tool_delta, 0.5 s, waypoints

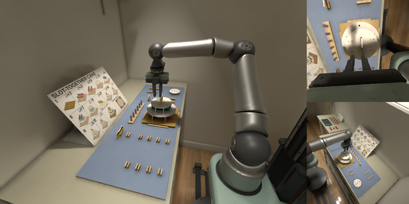R 12 351 685, 0 100 -1, 97 0 -26, 20. Base. Camera 518, -2 50 86, 100 3 0

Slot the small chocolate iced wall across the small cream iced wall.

R355388557500501499500 B500500500
